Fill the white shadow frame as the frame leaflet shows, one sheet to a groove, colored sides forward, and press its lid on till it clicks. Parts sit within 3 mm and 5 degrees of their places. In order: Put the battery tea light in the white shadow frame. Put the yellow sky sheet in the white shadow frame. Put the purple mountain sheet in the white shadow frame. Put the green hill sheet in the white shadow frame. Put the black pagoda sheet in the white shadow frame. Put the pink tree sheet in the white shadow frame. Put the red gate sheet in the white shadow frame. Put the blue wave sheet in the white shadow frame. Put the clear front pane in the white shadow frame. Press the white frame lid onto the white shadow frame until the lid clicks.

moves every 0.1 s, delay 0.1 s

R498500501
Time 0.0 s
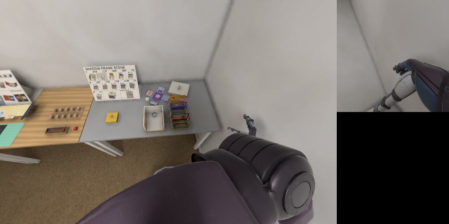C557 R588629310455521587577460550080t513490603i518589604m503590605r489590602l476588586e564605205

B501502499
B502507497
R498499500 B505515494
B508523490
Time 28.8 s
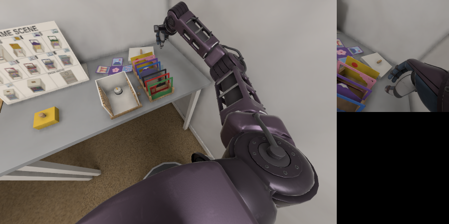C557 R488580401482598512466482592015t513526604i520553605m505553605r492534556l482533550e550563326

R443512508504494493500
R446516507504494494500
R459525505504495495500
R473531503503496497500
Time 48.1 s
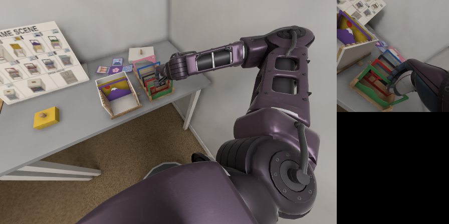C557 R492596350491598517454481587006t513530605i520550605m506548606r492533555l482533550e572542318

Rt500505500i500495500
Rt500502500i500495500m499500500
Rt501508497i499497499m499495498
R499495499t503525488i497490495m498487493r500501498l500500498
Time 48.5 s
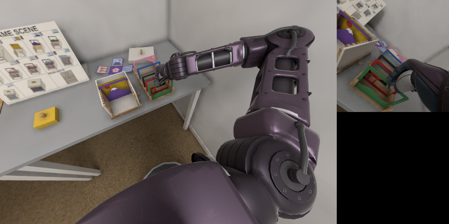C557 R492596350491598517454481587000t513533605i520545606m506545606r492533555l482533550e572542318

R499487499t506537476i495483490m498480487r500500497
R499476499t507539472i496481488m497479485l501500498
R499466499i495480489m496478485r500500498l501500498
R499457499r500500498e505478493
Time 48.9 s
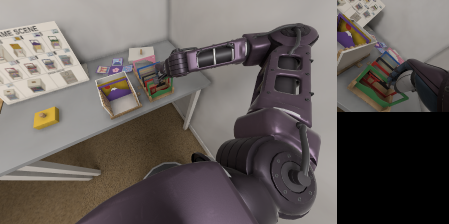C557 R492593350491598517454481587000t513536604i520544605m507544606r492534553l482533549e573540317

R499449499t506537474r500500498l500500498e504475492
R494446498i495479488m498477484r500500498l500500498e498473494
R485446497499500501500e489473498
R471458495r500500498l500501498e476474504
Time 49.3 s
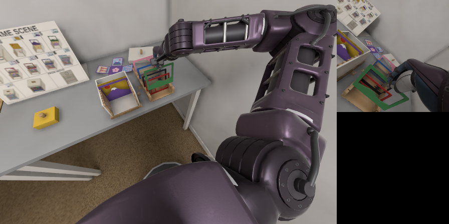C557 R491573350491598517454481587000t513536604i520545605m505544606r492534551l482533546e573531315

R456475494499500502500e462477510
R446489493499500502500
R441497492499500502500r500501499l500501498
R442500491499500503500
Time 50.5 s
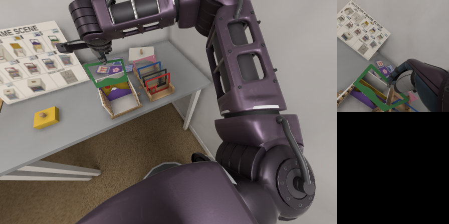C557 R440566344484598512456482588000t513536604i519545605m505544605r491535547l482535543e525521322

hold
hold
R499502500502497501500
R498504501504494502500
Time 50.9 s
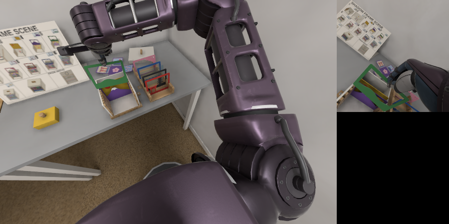C557 R439567344484598513456481588000t513536604i519545605m505544605r491535547l482535543e525521322

R499505500504495501500t505536475r500501499
R499505499
R499506498
R499507499
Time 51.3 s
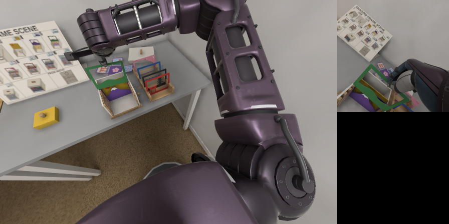C557 R439569344482597516451477584000t512536604i519545605m505544605r491536547l482535543e526523323

R501507500
R503507500
R501509499500499499500
R499511498501499499500
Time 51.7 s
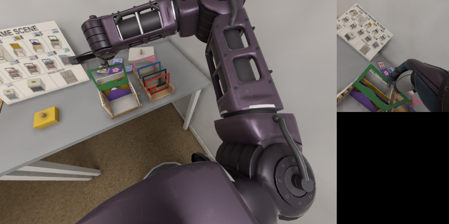C557 R439571345482597516451477584000t512536604i519545605m505544605r491536547l482535542e527525324

R498508498501500499500
hold
R499500498
hold
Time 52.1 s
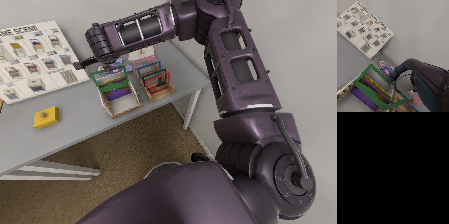C557 R439575344483597516451477584000t512536604i519545605m505544605r491536547l482535542e526526324

hold
R495512497502500496500
R492525495504501492500e478505498
R492537495503501493500e479513500
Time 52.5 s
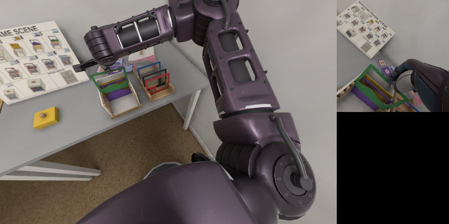C557 R438578344486597518450477584000t512536604i519545605m505544605r491536547l482535542e524527324

R495540497502500496500e485518502
R499536499
R501526499
R500514498t505536476m498477483
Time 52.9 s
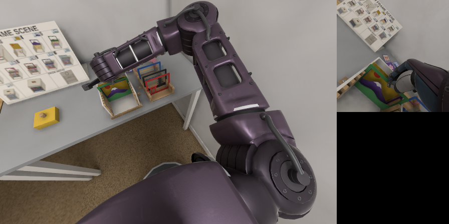C557 R437591344491598520449478583000t512536604i519545605m505544605r491536547l482535542e518533325

hold
hold
hold
Rt501520491i498489495m499487493
Rt500501500i500500501m500499500
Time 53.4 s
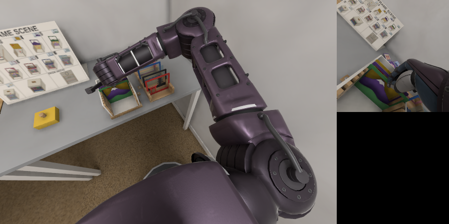C557 R437595343491598520449478583000t512536604i519544605m505544605r491536547l482535542e518536325

Rt500498500i500502500m500502500
Rt500497500i500504500m500504500
Rt500492499i501510500m500509499r500500501l500500501
Rt500491499i500509499m500510499r500497503l500498504
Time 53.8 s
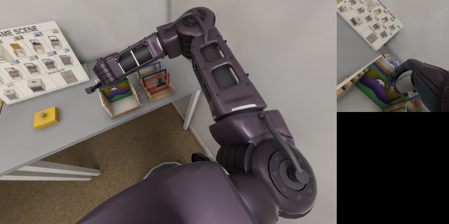C557 R437595343491598520449478583001t512533604i519547605m505546606r491536547l482535542e518536325

Rt500493500i500504500m500510500r500498505l500499503
Rt500497501i500502500m500509501r500499503l501499505
R500500500r500500502
R500499499i501502501r500501503l501499503
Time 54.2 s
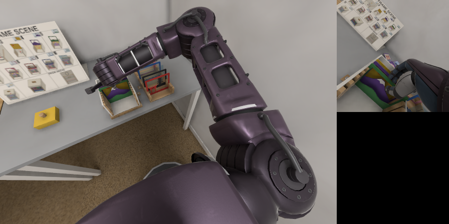C557 R437594343491598520449478583014t512525604i519553605m505552603r491534551l482534546e517536325

R500495499m501506503l500499502
R500490498m501506503r500500503l500500501
R504481499i500500499l500500501
R510472501500501500500i500499500m500498500e514481498
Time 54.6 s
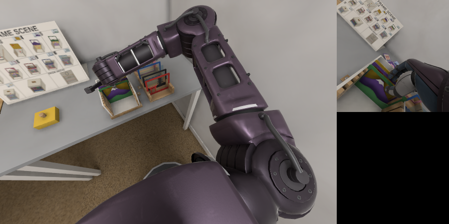C557 R438593343491598520449478583018t512525605i520554606m506558606r491534554l482533549e518535325

R522473508m500495499e526482500
R536484517499502500500e538489502
R546496524e549499504
R549502526498502500500e550503502
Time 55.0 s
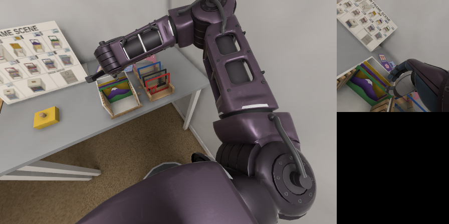C557 R444584345491598520450478584017t512525605i520554606m506555606r492534555l482533550e527529325

R549503526e549504499
R549503525499502500500e549504496
R549503525499502500500
R548504526
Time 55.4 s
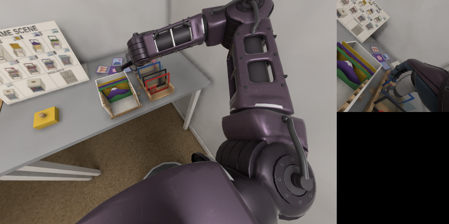C557 R465585356491598518452480585016t512525605i520553606m506554605r492534555l482533550e547530325

R542510523499501500500
R530520516499501500500
R516526508
R506524503e503511501
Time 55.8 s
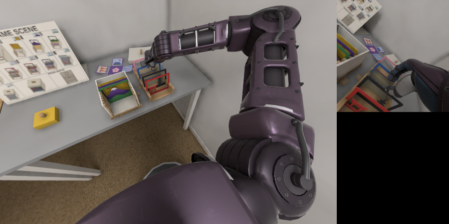C557 R480588364491598517454481586016t512525605i520553606m506554605r492534555l482533550e561535322

R501516500e500505501
hold
R500502498
hold
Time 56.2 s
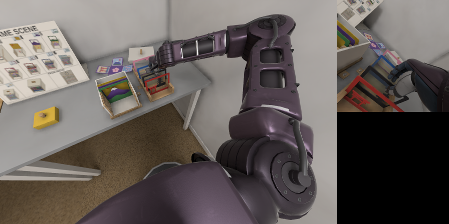C557 R483596366491598517454481587016t512525605i520553606m506554605r492534555l482533550e561538322

hold
R499499499t500506500i500493500m500495500
hold
Rt500506500i499493499m499495500
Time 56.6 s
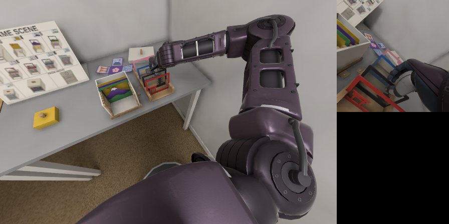C557 R483596366491598517454481587011t512527605i521550606m506552605r492534555l482533550e561538322

Rt500506500i499493499m499495500
Rt500505500m500495500
Rt500505500i500497500m500495500
Rt501509497i499495498m500497498
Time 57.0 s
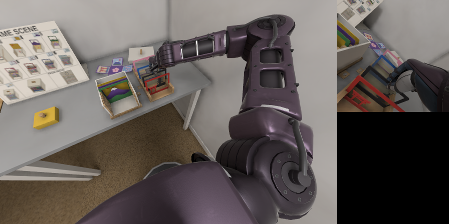C557 R483596366491598517454481587000t512533605i520545606m505546606r492534555l482533550e561538322

Rt503525488i497487494m499490494r500500499l500500498
Rt506537475i494480489m498484488r500500497l501500498
Rt507540471i493478487m498482487
Ri491477488m498481488l501501498
Rt506538473i492477487r500500498
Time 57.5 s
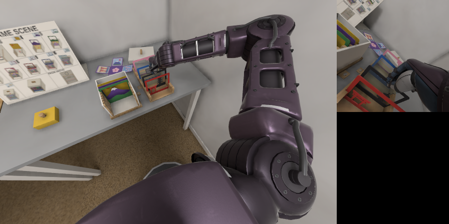C557 R483596366491598517454481587000t513536604i522544606m506544604r492534553l482533548e561538322

R499498499t507538473i493476486r500500498l500500498
R499491499m498481487r500500498l500500498
R500482499
R500472499r500500498l500500498
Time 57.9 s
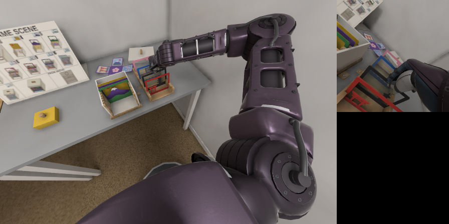C557 R483594366491598517454481587000t512536604i520544606m505544605r492534550l482533546e561537322

R500464499
R499454499
R498448498r500501498l500501499e502474492
R493446495e497472492
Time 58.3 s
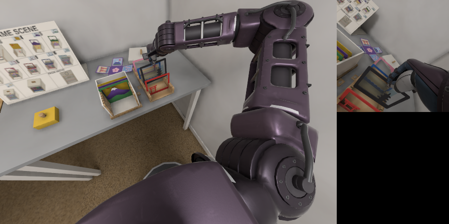C557 R483580366491598517454481587000t512536604i520544606m505544605r492534549l482533544e563532320

R486450490500500500500e491473494
R472464482499500501500e480478499
R461479476499500502500e471484503
R453491471499500502500e464487504
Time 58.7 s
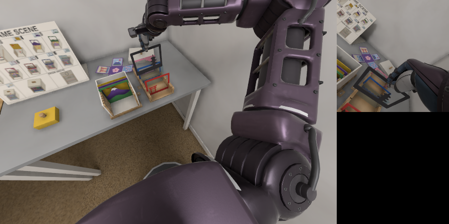C557 R476563362490598516454481587000t512536604i520544606m505544605r492535547l482534543e559522319

R452497470499500502500r500501499l500501499e461489504
R452499469499500503500e459491503
R452500469498500503500e457492501
R452501470498500503500
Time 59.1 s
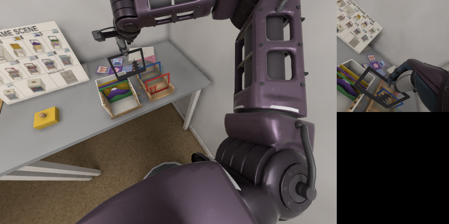C557 R457562350487598515455481587000t512536604i520544606m505544605r492536547l481535542e544517320

R454503471499500503500
R467511479
R481517487
R493514494
